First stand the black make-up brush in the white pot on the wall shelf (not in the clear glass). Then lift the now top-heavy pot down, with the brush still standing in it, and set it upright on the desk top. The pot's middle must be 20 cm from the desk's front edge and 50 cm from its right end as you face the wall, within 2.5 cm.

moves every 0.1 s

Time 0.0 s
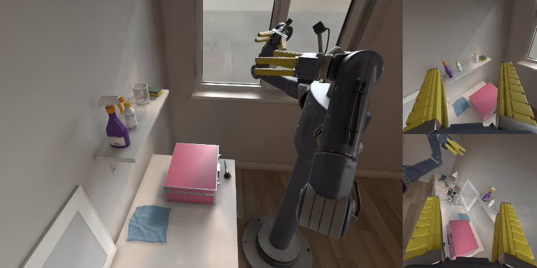C537 R583573533450507414418463544110e600641629 L549554417419511558559510580110e571605324

R500500500500500500460
R496504499501500499460
R490509497504501498460
R480518494507502496460
R472526491510503495460
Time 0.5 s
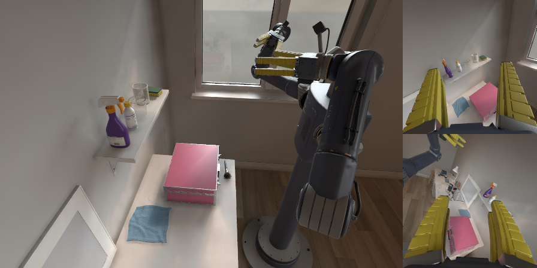C537 R577578531449515415418463543077e600641629 L549553416419511558559510580110e571605324

R464534489513504493469
R461538487514504492500
R462540486515504492500
R463542486516503492500
R464544486516503492500
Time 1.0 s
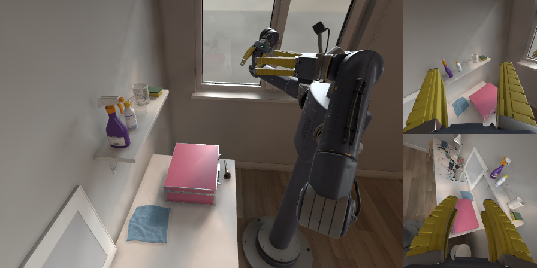C537 R558598524448543426415464538053e595636627 L549553417419511558559510580110e571605324

R466546485516502493500
R470548485516502493500
R473549484516501492500
R477551484517501492500
R480552484517500493500
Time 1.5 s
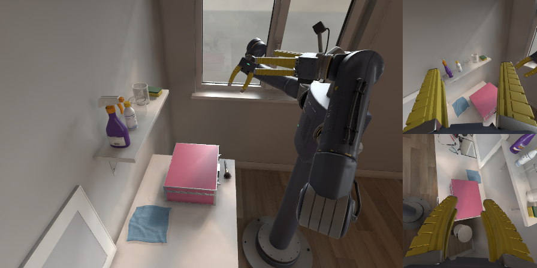C537 R543624515455568443411465529053e583633620 L549554416419511558559510580110e571605324

R485554484517500493500e473499480
R488555484516500493500
R492556484516499493500
R496555486516499493500
R501555487517498493500
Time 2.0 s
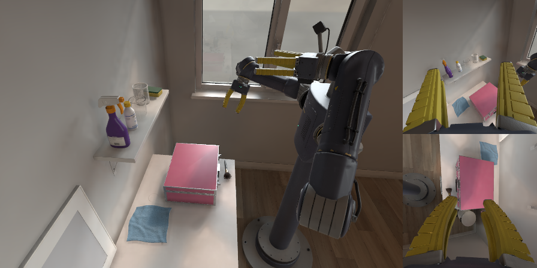C537 R539650508464585462407469519053e570634609 L549553417419511558559510580110e571605324

R503556487517498494500
R505557488516498494500
R507556490516498493500
R508556491516498493500
R508556492516498493500
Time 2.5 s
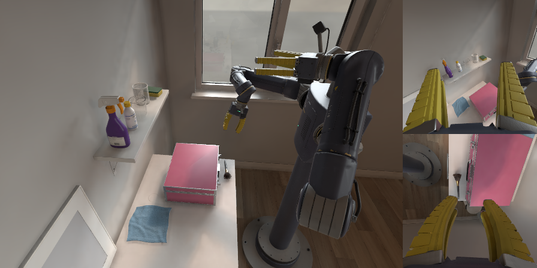C537 R542682502477597491403477506053e558635595 L549554416419511558559510580110e571605324

R508556493516497493500e477514466
R508556494516497493500e478516464
R508556495516498494500e480516463
R507556497516498494500e481517462
R504557498516498494500e483519461
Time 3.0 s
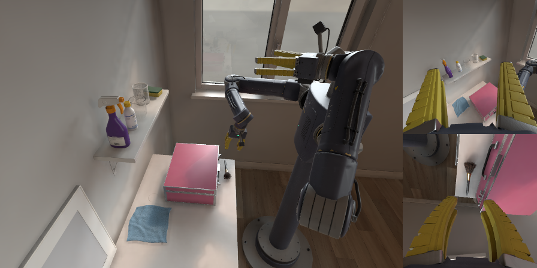C537 R546712500488597519401488496053e547644576 L549553417419511558559510580110e571605324

R502557499516498494500e485521460
R501555499516498494500
R500551500515498495500e488513459
R500541500512498496500e491510465
R499529500508499497500e495509476
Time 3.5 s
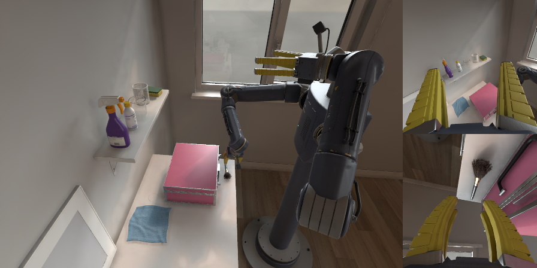C537 R546738499495590543400499491053e541652555 L549554416419511558559510580110e571605324

R500517500504500498500
hold
R500501500
hold
hold
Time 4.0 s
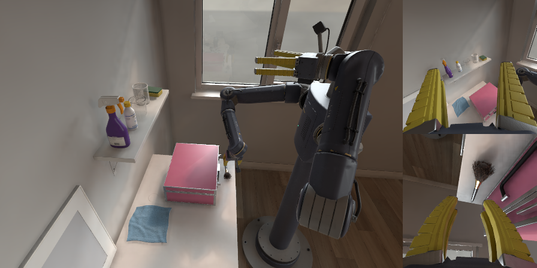C537 R546740500496589545400500492053e541654552 L549553416419511558559510580110e571605323

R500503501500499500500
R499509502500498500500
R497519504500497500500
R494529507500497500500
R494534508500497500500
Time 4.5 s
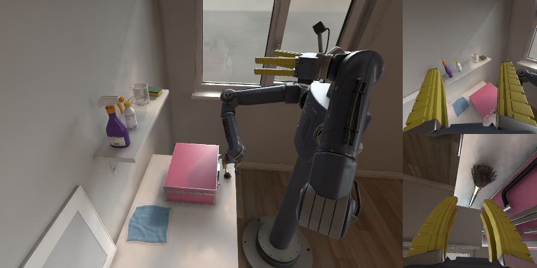C537 R544748501495589545401500488053e542658552 L549554416419511558559510580110e571605324

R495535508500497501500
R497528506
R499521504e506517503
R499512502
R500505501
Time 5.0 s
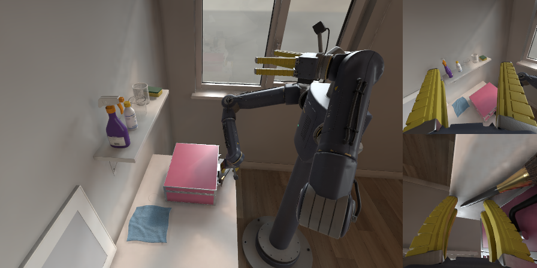C537 R543761504493589545401500485053e544667553 L549553417419511558559510580110e571605324

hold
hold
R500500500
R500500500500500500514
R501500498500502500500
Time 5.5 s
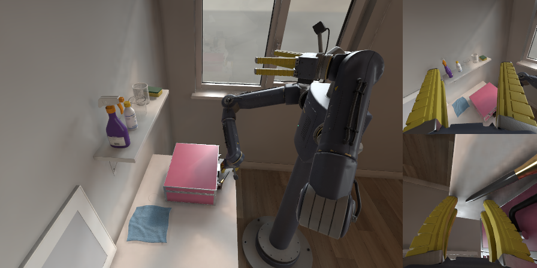C537 R543761504493589545401500486054e544667553 L549554416419511558559510580110e571605324

R503499495500504499500
R505499490500509499500
R505499486500513500500
R505500484500515500500
R503500484500515500500
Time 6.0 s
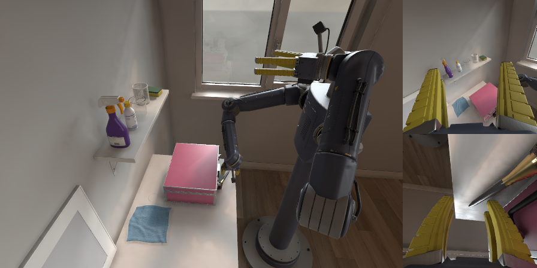C537 R545761499501589545400500503068e544670549 L549554416419511558559510580110e571605324

R501501488500512500500e499502489
R500501491500508500500e497498491
R499501496500504500500e498497495
hold
R500500500
hold
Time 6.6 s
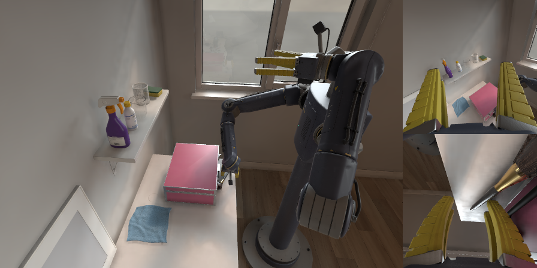C537 R545761495507589545401500516068e544670546 L549553416419511558559510580110e571605324

R500500500500500501460
R500500500500500500460
R500500500500500500460
hold
hold
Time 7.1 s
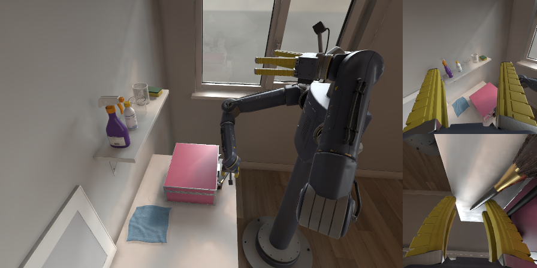C537 R545761495507589545401500516054e544670546 L549554416419511558559510580110e571605324

R500500500500500500460
R500500500500500500460
R500500500500500500466
hold
hold
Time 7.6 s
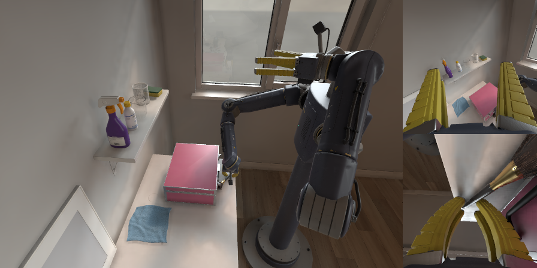C537 R545761495507589545401500516023e544670546 L549554416419511558559510580110e571605324

hold
hold
hold
hold
hold
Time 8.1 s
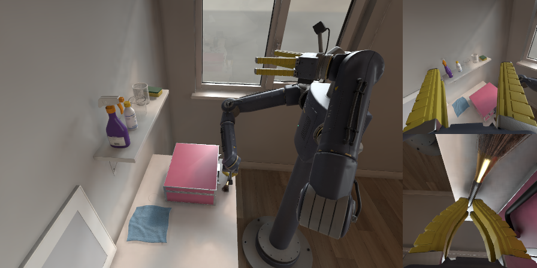C537 R545760494507589545401500516003e544670546 L549553416419511558559510580110e571605324

hold
R501503501500500500540
R501503501500500500540
R500503501500500500540
R500504501501500500540
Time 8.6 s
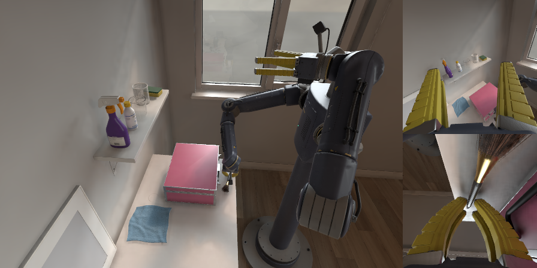C537 R545761495507589544401500516020e544670546 L549554416419511558559510580110e571605324

R500502501501500500539
hold
hold
hold
R500499498
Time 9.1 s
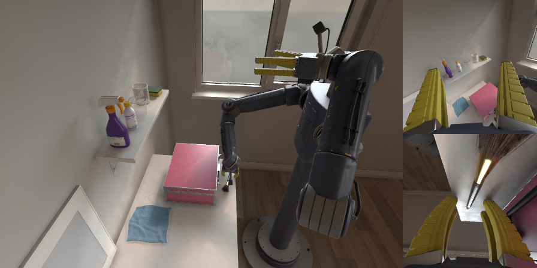C537 R545761495507589545401500516054e544670546 L549554416419511558559510580110e571605324

R499499494
R498499487
R497499477500501501500
R496499470500502502500
R496499467500502502500
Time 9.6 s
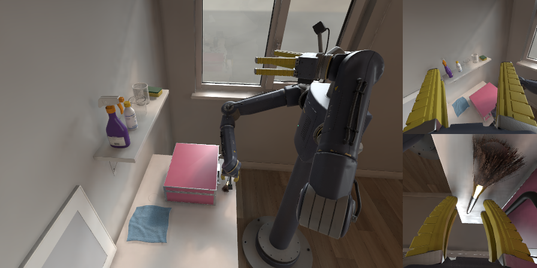C537 R544760484506589545402498518054e543671537 L549554416419511558559510580110e571605324

R497500470
R498501478500501501500
R499501487
R499500495
R500500499500500501500
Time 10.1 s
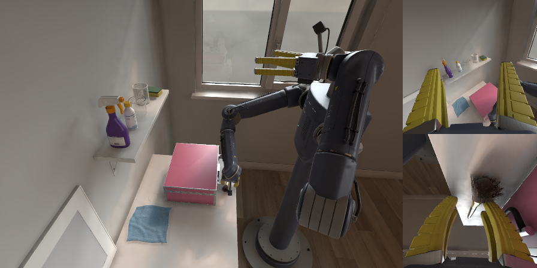C537 R543761476506589545402497519054e543672528 L549554416419511558559510580110e571605324

R500500500
hold
R500500500500500500460
R500500500500500500460
R500500500500500500460
hold
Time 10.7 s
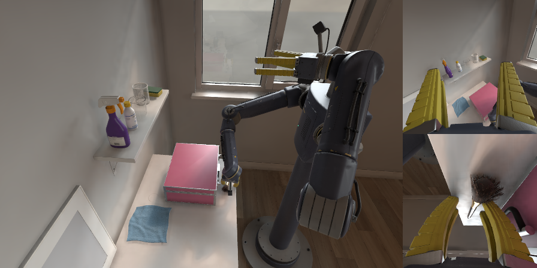C537 R543761476505589545402496519049e543672528 L549553416419511558559510580110e571605323

R500500500500500500460
R500500500500500500468
hold
hold
hold
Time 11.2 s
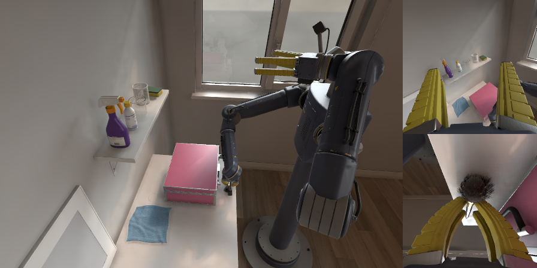C537 R543761476505589545402496519016e543671528 L549554416419511558559510580110e571605324

hold
R500499501
R500494501
R501486501
R502473501e495485506
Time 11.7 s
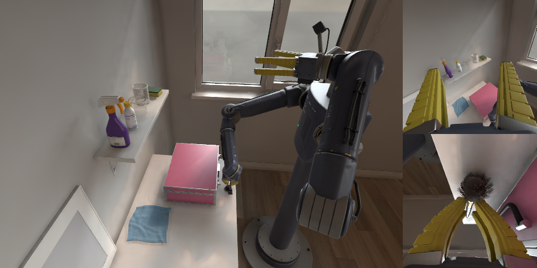C537 R543758476505589545402496519013e542669528 L549554417419511558559510580110e571605324

R504463502
R505456505
R506455507
R506457508
R506465508
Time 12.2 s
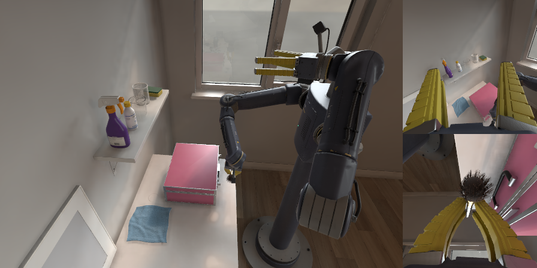C537 R546737479505589545402496519013e539655534 L549553417419511558559510580110e571605323

R505476506e498486508
R503486504
hold
R500498500
hold
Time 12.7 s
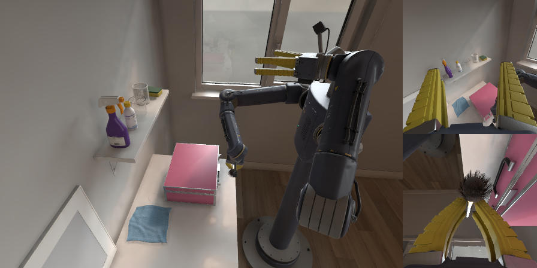C537 R547729481505589545402496519013e538651536 L549554416419511558559510580110e571605323

hold
R495494501500501501500
R489486502499502503500
R480474504498503506500
R472464507498505509500
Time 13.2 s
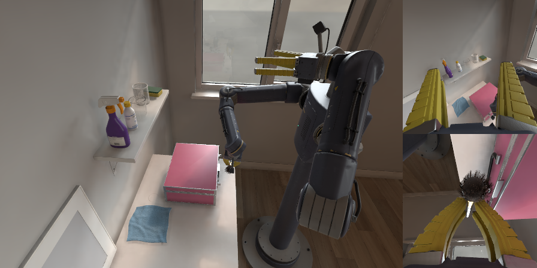C537 R542722482501590543403491522013e537646538 L549553417419511558559510580110e571605324

R467457508497506512500
R466454509496507513500e502466520
R467453510495508515500e503469522
R467452511495509515500
R467452511494509515500
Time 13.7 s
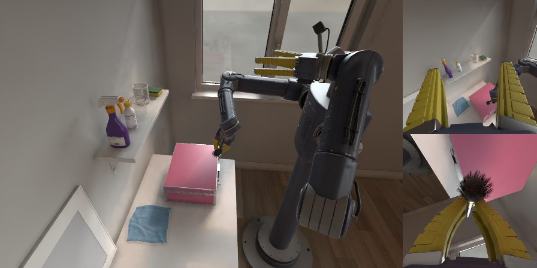C537 R524697487485592536412470538013e538628549 L549554416419511558559510580110e571605323

R467452512494509515500
R468452513493509516500
R469452513493509515500e509477522
R470451513492509514500
R470451514492509514500
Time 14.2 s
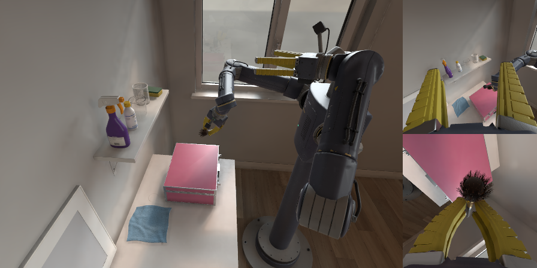C537 R508672493466590527430457556013e543614560 L549554417419511558559510580110e571605323

R470451514492509514500e513471518
R470451514491509514500e513473517
R470451514490509514500
R471451514490509513500
R470451514490508513500
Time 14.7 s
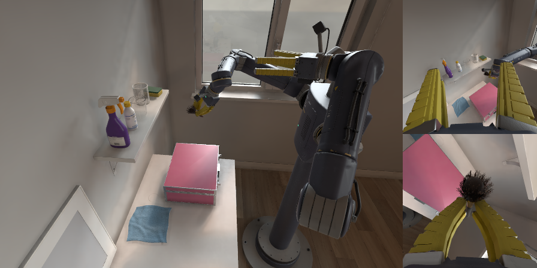C537 R494649499451585520449454572013e549603570 L549553417419511558559510580110e571605323

R470451514490508513500
R469452514489508512500e510486511
R469452514489508512500e509486509
R468452514488507512500
R467454514488507512500
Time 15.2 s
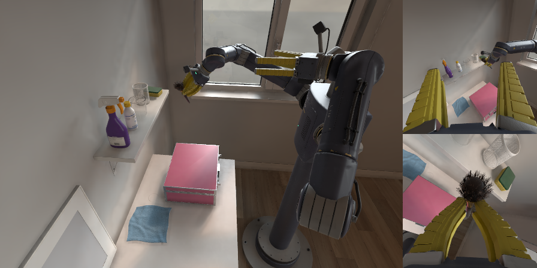C537 R476621507436576510471463588013e553597575 L549553416419511558559510580110e571605323

R465455514488507511500
R464455513488507511500
R462457512487506511500
R459460512487506511500e498497492
R455463512487505511500e495497488
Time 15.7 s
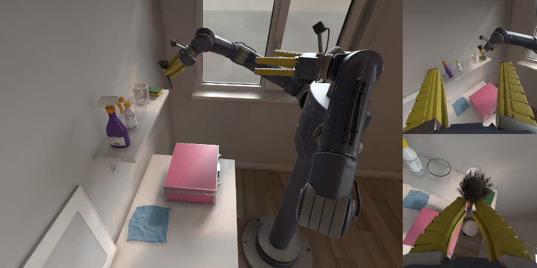C537 R455599514424565502487482597013e553596572 L549554417419511558559510580110e571605324

R453466510487505510500
R449474508488504509500
R446481506490504508500
R450489504493503506500
R456495502496502504500
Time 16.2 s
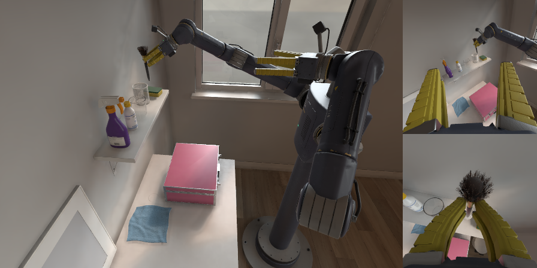C537 R430588517417556496494499600013e547596556 L549554416419511558559510580110e571605324

R463498501498501503500
R471500500
R482500499
R492500499
hold
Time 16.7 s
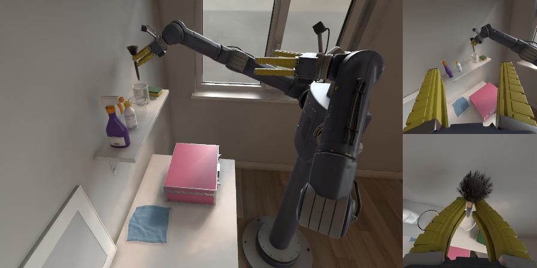C537 R419588517416555496495500600013e544594536 L549554416419511558559510580110e571605324

hold
hold
hold
R499508500499500499500
R498517501498500498500
R497531502496500496500
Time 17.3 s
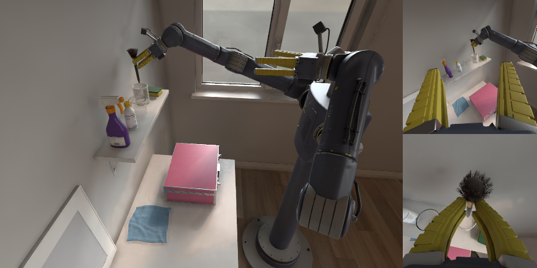C537 R419592517417556495495502600013e544596538 L549554416419511558559510580110e571605323

R497539502495500494500
R498543501495499493500
R499539501495499493500
R500531501496500495500
R501522499497500496500
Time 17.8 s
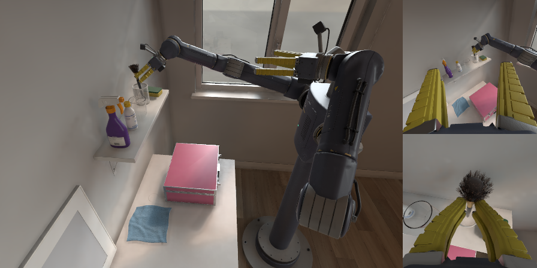C537 R418610518423563490495510599013e541605542 L549553417419511558559510580110e571605323

R501511499
R501504500
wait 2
R500500500500500500540
R500500500500500500540
R500500500500500500540
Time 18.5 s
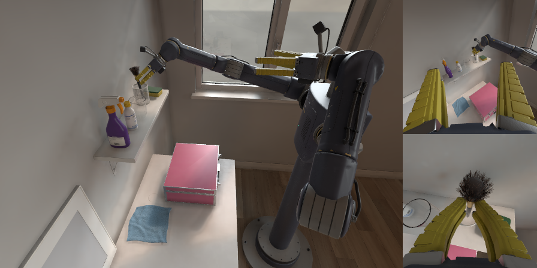C537 R418614518425565489495511599013e541607543 L549553417419511558559510580110e571605324

R500500500500500500540
R500499500500500500540
R500500500500500500536
hold
hold
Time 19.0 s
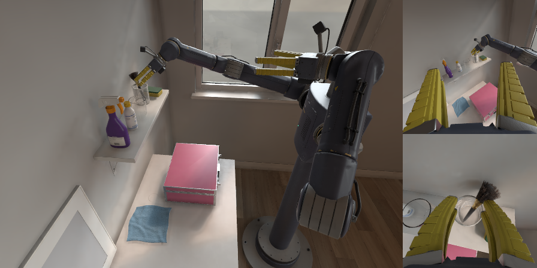C537 R418613518425565489495511599054e541607543 L549553417419511558559510580110e571605324

hold
hold
hold
hold
R506498501 L495504505500500499496
R514497502 L489508512499500499500
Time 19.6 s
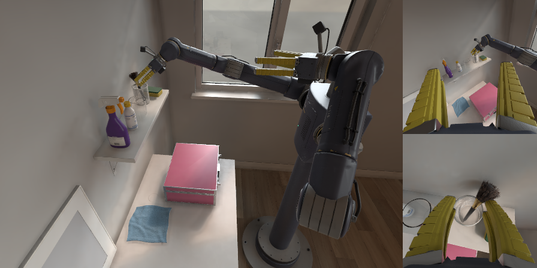C537 R419613518425565489495511599061e541607545 L548554417419511558559509580110e571605324

R525495505 L482513521498501498500
R536494506e511509551 L476517526498501497500
R544492510 L471520531498501496500
R548492515 L467522535497501495500
R548493522 L465523538497501495500
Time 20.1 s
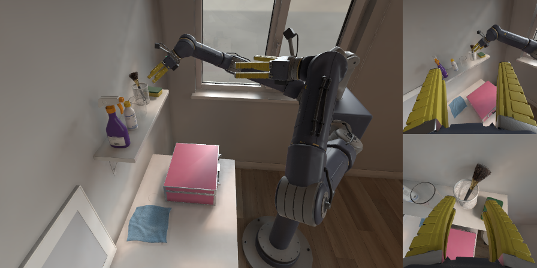C537 R438610522424564490496511599061e547610571 L535563431421519559561509579106e560606332

R546494527 L464522537498500496500
R542495533 L463521536498500496500
R538496538 L462520536498499496500
R535496541 L461519536498499496500
R533496543 L461518536498499496500
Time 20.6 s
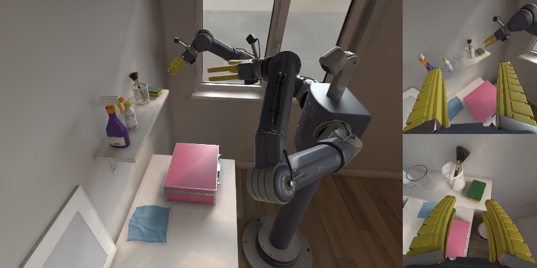C537 R457608538424564490496511599061e561611595 L517573448423526558561507579106e546608347

R532496544 L460518536498499496500
R532498544 L460517535498498497500
R531498542 L460518535498498497500
R528498539 L460517535498497497500
R521498530 L459516534498497496500
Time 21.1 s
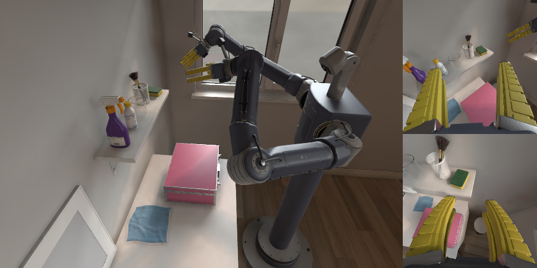C537 R473606560424564489495511599061e577614613 L496582466424534555560506580106e535611364

R514499520 L458516533499497497500
R507499509 L458517533499497497500
L457517533499496497500
L458516533499496497500
L457517532499495497500e492497535
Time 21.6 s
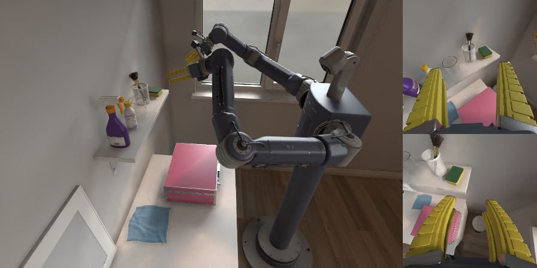C537 R478606568425565489495511599061e581614616 L474591483423541550556505583106e527613383

L457517531500495497500e495492534
L457517530500495498500e496490534
L457518529500495498500e496496538
L456519529500494497500e497494541
L456521528500494497500e498497544
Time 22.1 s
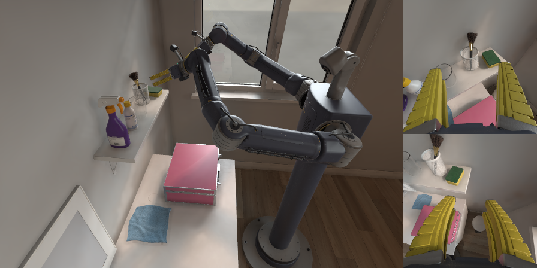C537 R478606568425565489496511599061e581614616 L449602501422546542548502588106e525610403

L456521527500494498500e499502547
L458523524500494498500e502501547
L462522521501494498500e504500546
L470516515501495499500
L479511511501496499500
